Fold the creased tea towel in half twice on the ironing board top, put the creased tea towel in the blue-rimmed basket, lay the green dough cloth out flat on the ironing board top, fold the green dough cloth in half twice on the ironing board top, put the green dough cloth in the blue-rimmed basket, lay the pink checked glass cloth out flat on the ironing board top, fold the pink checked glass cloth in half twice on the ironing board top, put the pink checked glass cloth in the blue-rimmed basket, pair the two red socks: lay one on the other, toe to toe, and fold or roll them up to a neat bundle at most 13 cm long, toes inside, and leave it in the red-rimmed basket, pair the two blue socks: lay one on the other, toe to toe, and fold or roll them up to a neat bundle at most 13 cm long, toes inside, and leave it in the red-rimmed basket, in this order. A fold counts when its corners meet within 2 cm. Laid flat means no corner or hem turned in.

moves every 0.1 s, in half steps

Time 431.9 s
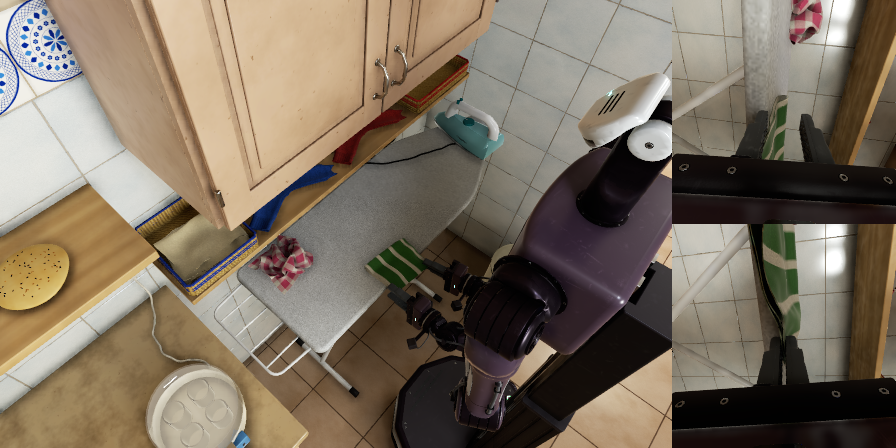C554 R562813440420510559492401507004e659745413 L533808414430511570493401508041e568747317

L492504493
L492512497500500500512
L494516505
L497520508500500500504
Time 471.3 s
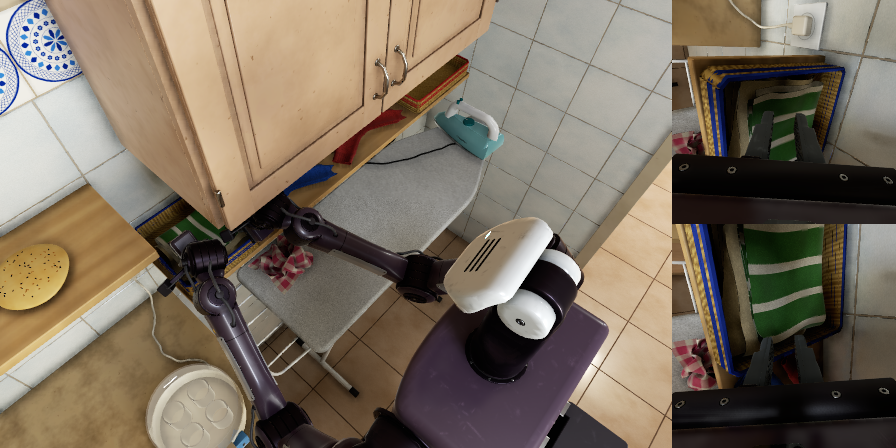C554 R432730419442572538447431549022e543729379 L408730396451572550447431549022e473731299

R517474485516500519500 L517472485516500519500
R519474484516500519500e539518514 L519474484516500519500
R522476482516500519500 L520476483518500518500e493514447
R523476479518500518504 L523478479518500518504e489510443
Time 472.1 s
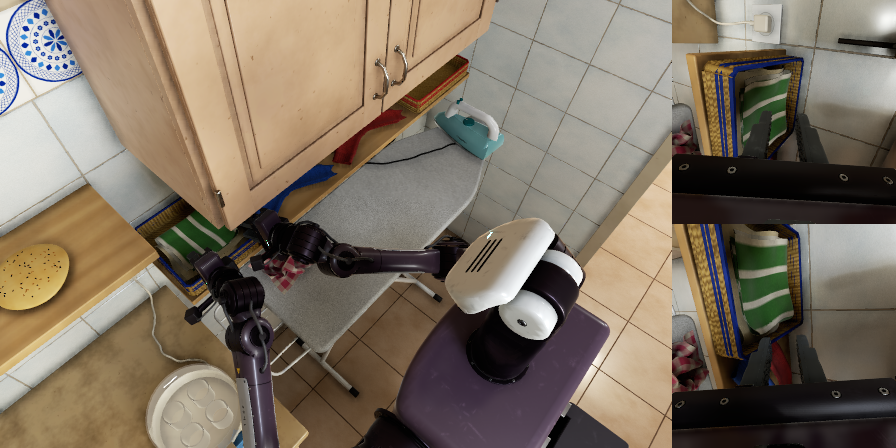C554 R442722410426543552468410529026e563732392 L418722387436544563468410530026e467734272

R529496474506500508500 L531496473508500507500
R530496471505500506500 L531498473505500506500
R532496470505500506500 L531498473505500506500
R534500469505500506504 L533498472506500508504
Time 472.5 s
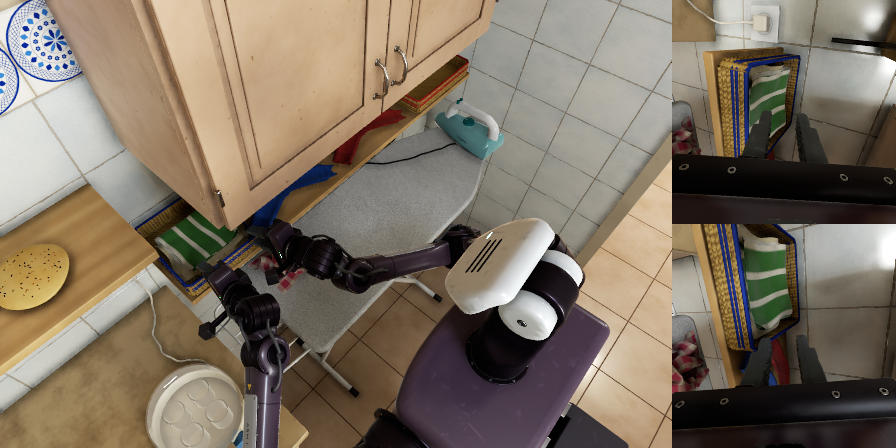C554 R449721404424537553473407525026e569729399 L425721381434537566472407525030e463731261

R534500469507500505500 L535498471506500508500
R534500469507500505500 L534500469505500506500
R528500475505500506500e496486513 L529502474505500504500
R521500480 L522502482503500505500
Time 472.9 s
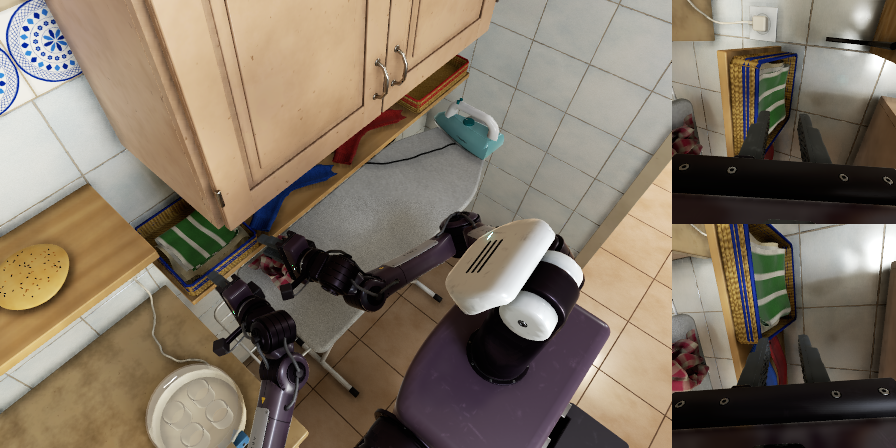C554 R455722398422531555477405521030e570724405 L431722375433532567477405521030e459726254

R512502489 L513500491
L505498497
hold
R504498498
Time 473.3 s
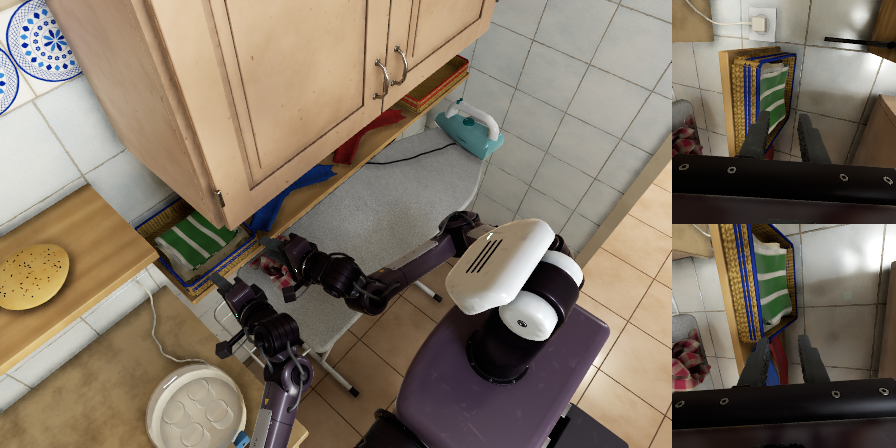C554 R455722397422531555477405521030e569723405 L432722374433531567478405521030e458726253

hold
hold
hold
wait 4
R504500495501500502500 B501496500
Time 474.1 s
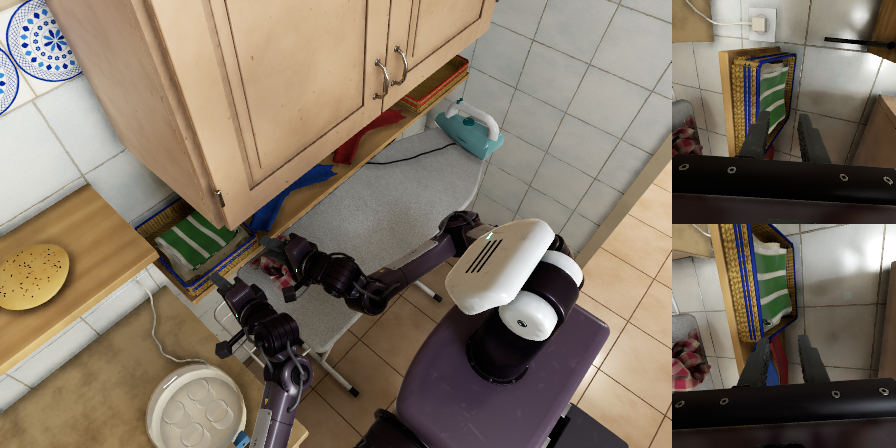C554 R456722397422531555477405521030e569723405 L432722374433531567478405521030e458726253

B502485500
R505498502 B504470499
B506459499
B506456499
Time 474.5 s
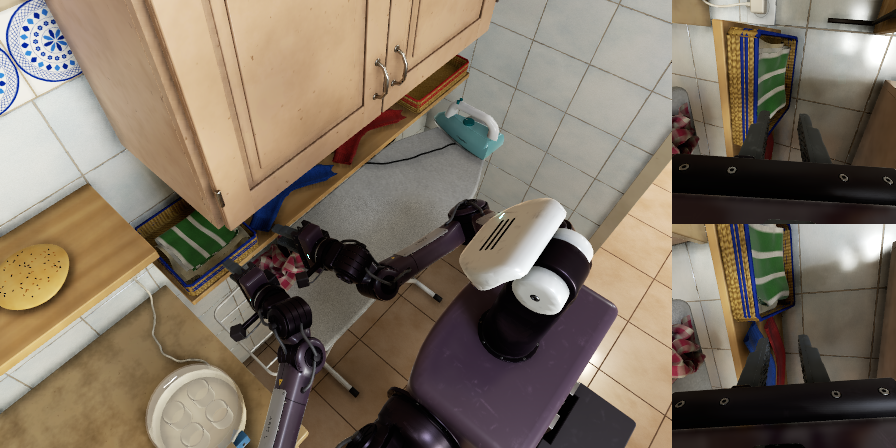C554 R464722409422530555478405521030e577723415 L439722386433531567478405521030e465726264

B505460499
B504471499
R492496479502500499500 B502486500
hold
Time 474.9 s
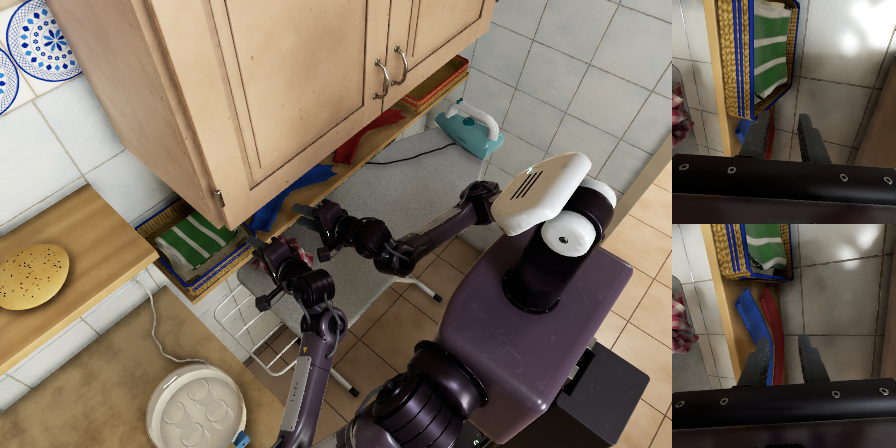C554 R472722420422531555478405521030e583723426 L448722397433531567478405522030e473726274

hold
hold
L509498509500500500500
hold
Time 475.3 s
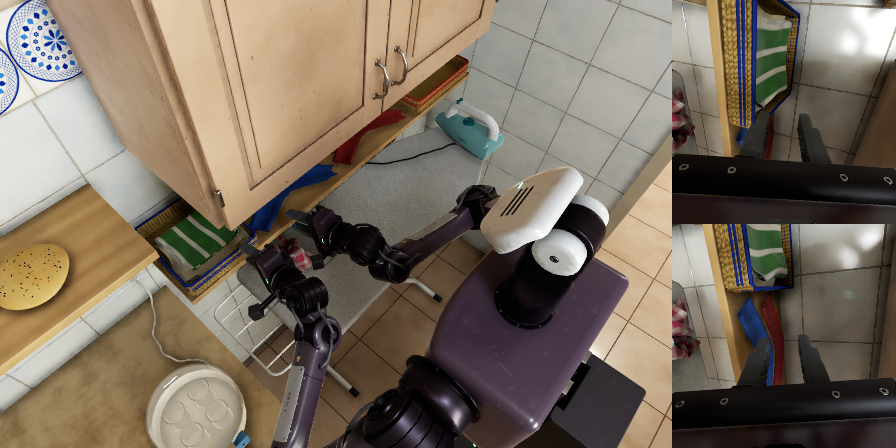C554 R469722417423531555477405521030e583723425 L445722394433531567477405521030e472726274

hold
hold
hold
hold
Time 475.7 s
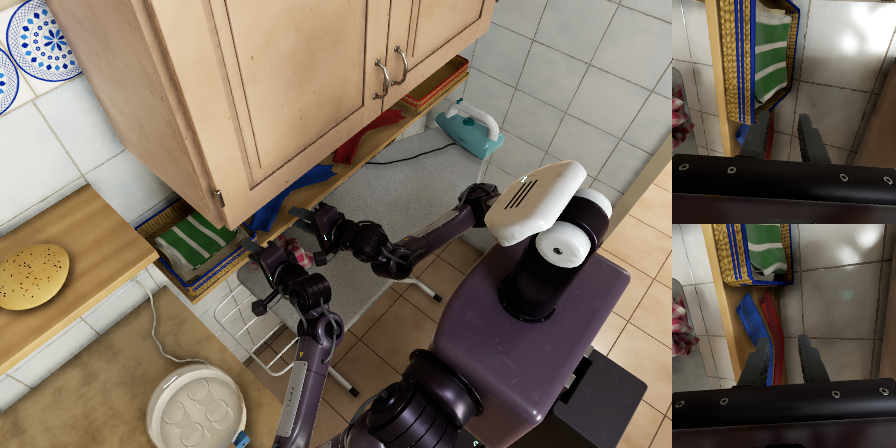C554 R470722418422531555477405521030e584723425 L446722395433531567477405521030e472726274

R510516493499500498500 L510516493499502498500
R524536494497498495496 L522538495496502497496
R536556495498498492500 L533556494493504495500
R540568495497498490500 L539570493492504493500
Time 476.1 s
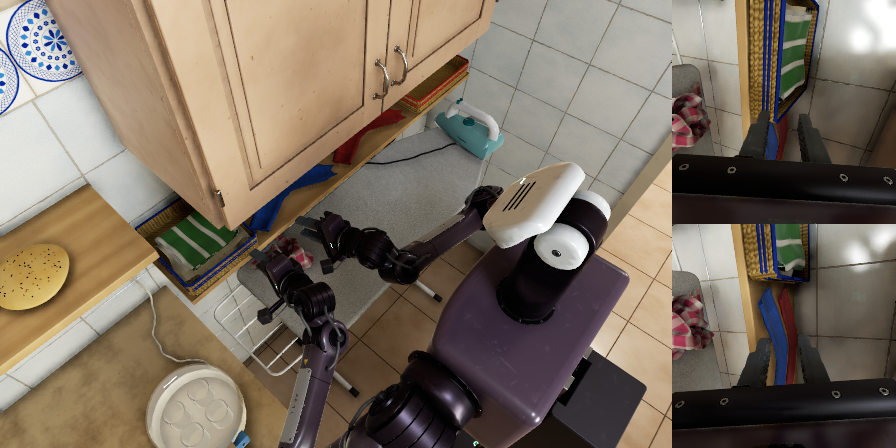C554 R475732417423535554473406522027e588725425 L450731394435535568475407525030e474727272

R540574495495498491500 L537576493493504495500
R537574497495498491494 L533576494493506495494
R532574502496498488500 L529576496492506493500
R530576505496498488500 L527576500489504492500
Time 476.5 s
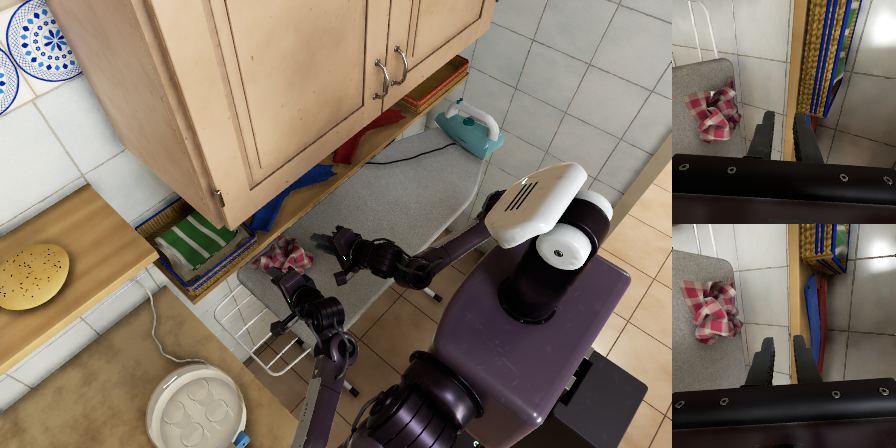C554 R483749417426543552465410524020e599727424 L457749393440543568471410532019e478729270

R530578507494498488500 L527578504489504492500
R531580509491500487494 L526578507488504490494
R530578511491500487500 L526578507487504488500
R529578512491500487500 L524578508488504490500
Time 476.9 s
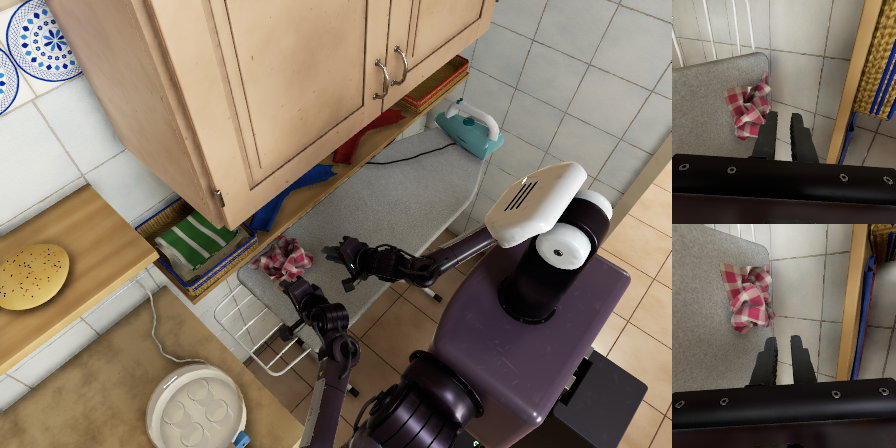C554 R489767420431553548456415530014e608728422 L462767395445553565466415541013e482733271

R526578511491500487500 L522578507488504490500
R524576512491500487494e518500495 L522576507487504488495
R521574514492500488500 L514574511488504490500
R514570518492500488494 L508572516489504492493
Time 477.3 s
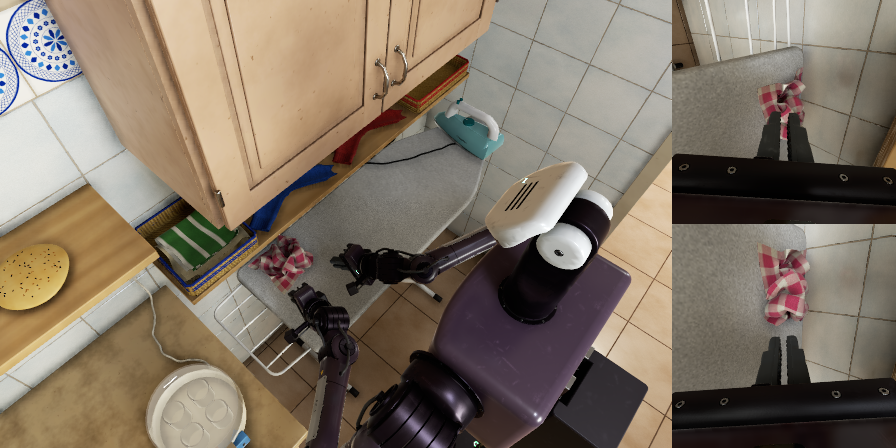C554 R493784423436563545448422535000e612729420 L466784397451563561461422549000e486736275

R503568528490500489500 L498572526488504490500
R496562536490500489500 L489566535491502491500
R494550532493500490500 L488554533492502493500
R492534524496498493500 L490540525493502495500
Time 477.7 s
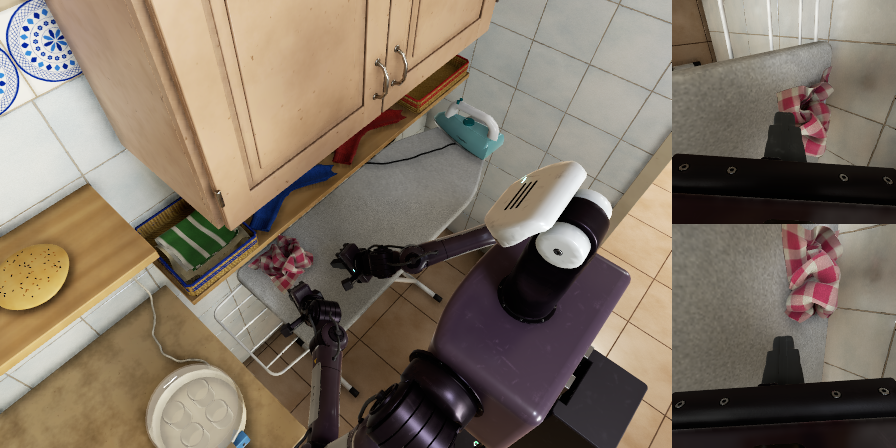C554 R492797431441570541443429540000e610731418 L463798405456570557458428555000e489739284

R497516511498498496500 L495518512
R503504501 L500502500
R503498496
hold
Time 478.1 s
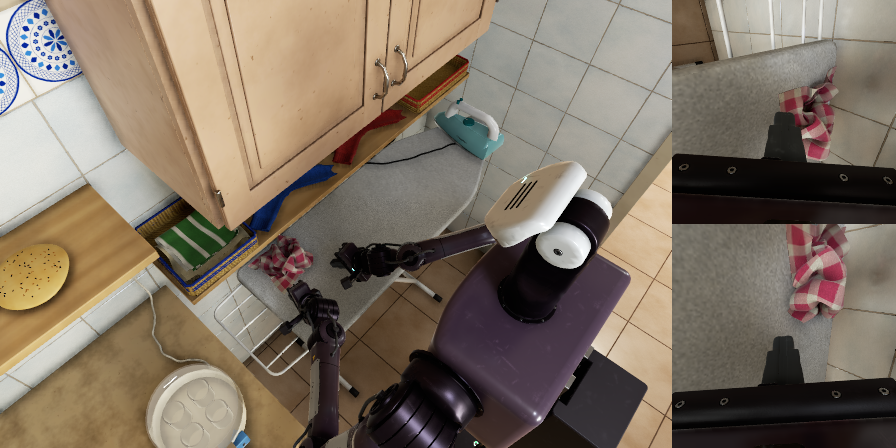C554 R492799432442571540442429540000e610731418 L463800406457570556457429556000e490740287

hold
hold
R498498501 L498500501
R498498501 L498500501
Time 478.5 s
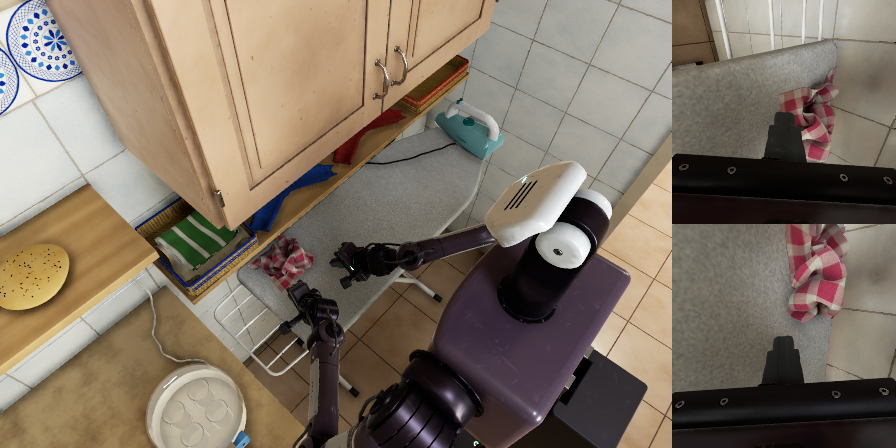C554 R492799432442571540442429540000e609731418 L463800406457571556457429556000e490740287

hold
hold
R496500502 L498500501
R492504506 L495502507
R488506511 L493504513
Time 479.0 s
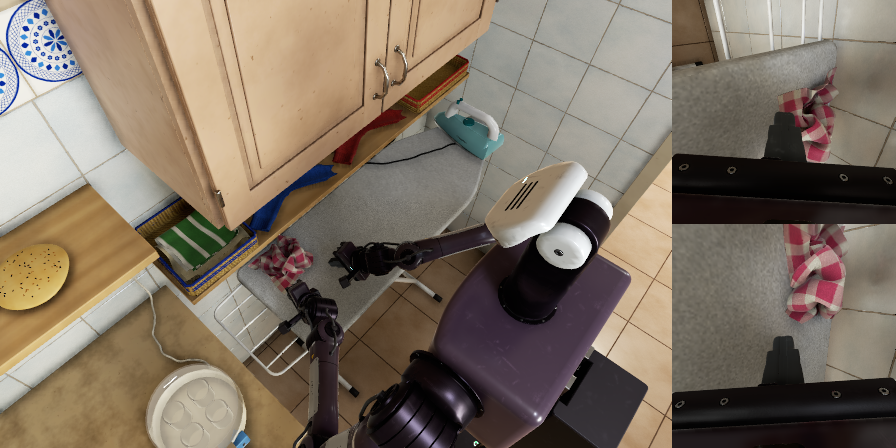C554 R491799433442571540442429540000e608731418 L462801407457571556457429556000e490740288

R484508513 L491506513
R484510513 L491508513
R483510511 L493508513
R483510511 L491506513
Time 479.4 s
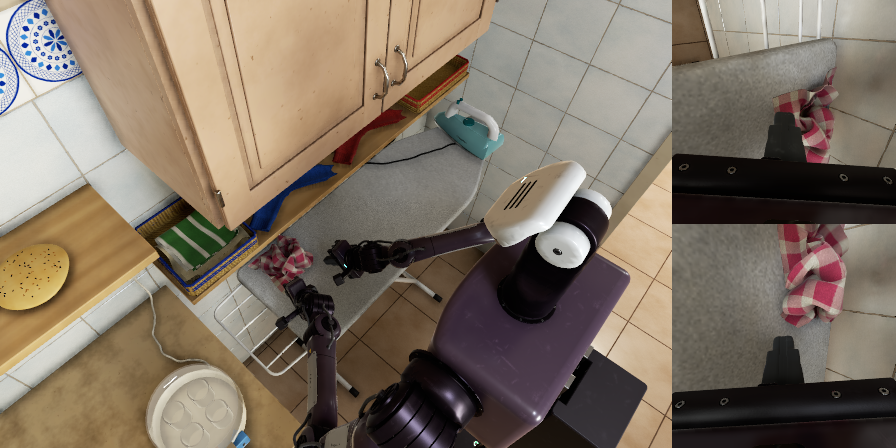C554 R487802436442571540442429540000e604732417 L460803411457571556457429556000e490740292

R483510511 L491506513
R482510509 L492508515
R482510509 L491510513
R484510508 L489508514
